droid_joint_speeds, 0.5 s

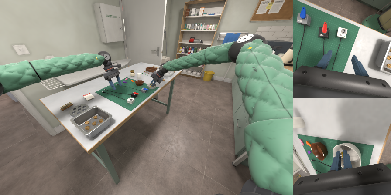R joints -65 141 43 80 138 -37 -128, 985 -302 30, 33 42 -85, -53 -66 -53, 9. L joints 99 28 -95 83 -63 85 -77, 843 18 125, -23 -25 -94, -75 66 0, 62. Torso joints 543. Camera 151 -25 477, 79 -21 -57, -26 -97 0

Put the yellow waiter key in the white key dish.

[0.00, 0.02, -0.04, -0.01, 0.05, 0.03, -0.03, 0.93, 0.00, 0.00, 0.00, 0.00, 0.00, 0.00, 0.00, 0.44, 0.001]
